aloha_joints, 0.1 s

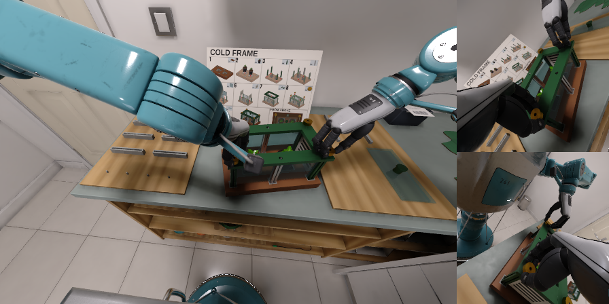R joints 119 58 -99 101 131 -75 -62, 465 -216 975, 0 -1 -100, -20 98 -1, 19, tips 15 27 124, 23 60 125, 7 62 125. L joints 129 25 -98 131 72 -75 92, 417 18 975, 0 0 -100, -94 35 0, 18, tips 16 -30 124, 24 -64 126, 7 -64 125. Torso joints 205. Base. Head 6 49. Camera 191 8 1255, 66 7 -75, 10 -100 0
[2.247, 0.432, -1.715, 2.293, 1.258, -1.310, 1.598, 0.19, 0.016, -0.030, 0.124, 0.024, -0.064, 0.126, 0.007, -0.064, 0.125, 2.083, 1.010, -1.726, 1.760, 2.293, -1.312, -1.083, 0.19, 0.015, 0.027, 0.124, 0.023, 0.060, 0.125, 0.007, 0.062, 0.125, 0.205, 0.000, 0.000, 0.000, 0.100, 0.851]

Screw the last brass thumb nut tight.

[2.175, 0.589, -1.695, 2.266, 1.338, -1.030, 1.003, 0.03, 0.016, -0.042, 0.121, 0.023, -0.055, 0.123, 0.006, -0.059, 0.123, 2.163, 1.151, -1.783, 1.976, 2.080, -1.062, -0.563, 0.03, 0.016, 0.040, 0.121, 0.023, 0.055, 0.123, 0.006, 0.054, 0.122, 0.204, 0.000, 0.000, 0.000, 0.102, 0.848]
